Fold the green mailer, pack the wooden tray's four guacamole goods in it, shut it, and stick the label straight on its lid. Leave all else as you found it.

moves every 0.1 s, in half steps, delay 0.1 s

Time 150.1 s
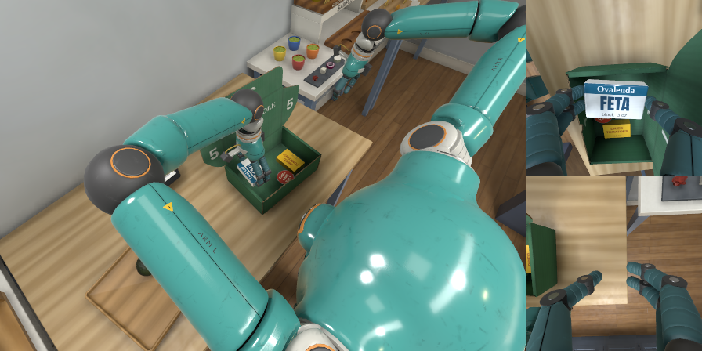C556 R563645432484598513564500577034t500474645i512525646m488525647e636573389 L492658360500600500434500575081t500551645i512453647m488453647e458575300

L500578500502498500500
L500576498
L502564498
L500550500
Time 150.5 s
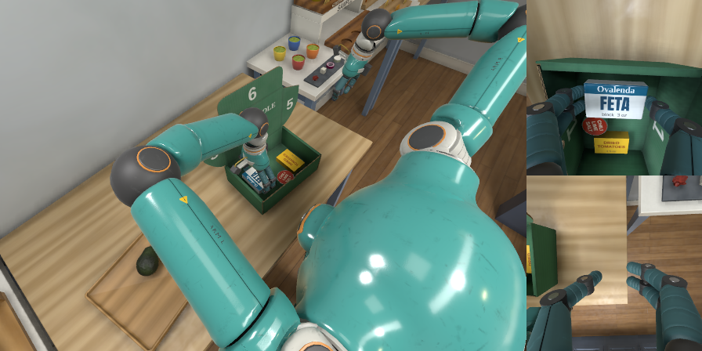C556 R563645432484598513564500577034t500474645i512525646m488525647e636573389 L492675360500600500432500574081t500551645i512453647m488453647e458584304

L498540500
L500532500
L500518500
hold
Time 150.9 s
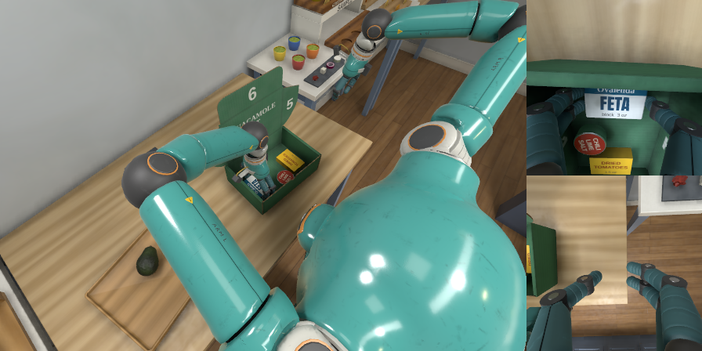C556 R563645432484598513564500577034t500474645i512525646m488525647e636573389 L492683361500600500433500574081t500551645i512453647m488453647e458588305

hold
L500502500
Lt500495500i500504500m500505500
Lt500499500i500501500m500502500
Lt500501500i500499500m500499500
Lt500502500i500498500m500498500
Lt500503500i500497500m500496500
Lt500504500i500495500m500495500
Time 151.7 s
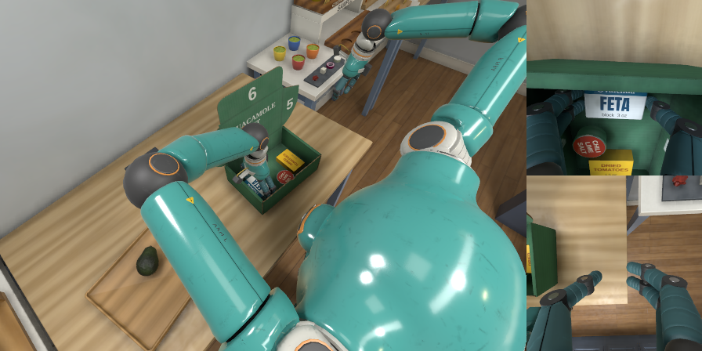C556 R563645432484598513564500577034t500474645i512525646m488525647e636573389 L492683361500600500433500574084t500553645i512451647m488451647e458588305

Li500494500m500494500
Lm500496500
hold
Li500499500
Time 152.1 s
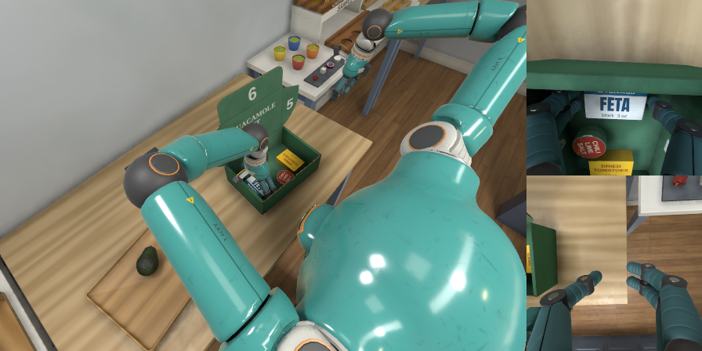C556 R563645432484598513564500577034t500474645i512525646m488525647e636573389 L492683361500600500433500574093t500556645i512445647m488446647e458588305

hold
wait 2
L500472500
L500442500
L500418500
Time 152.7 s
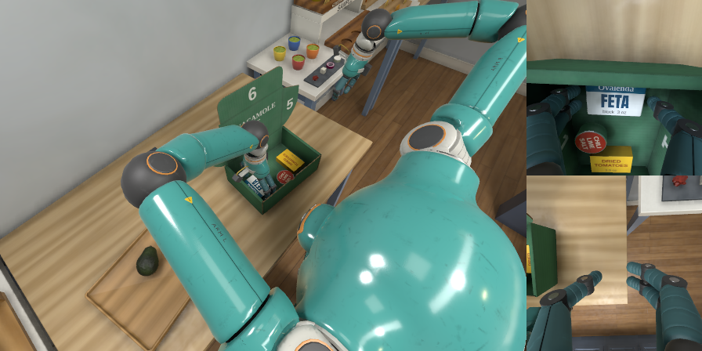C556 R563645432484598513564500577034t500474645i512525646m488525647e636573389 L492677361500600500433500574094t500556645i512445647m488445647e457585304

L498408498t500495500i500504500m500504500
L491404495500510500500t500488500i500512500m500512500e497442472
L483414486500524500500t500496500i500502500m500502500e491448465
L465444467504550502500i500502500m500502500e465476449
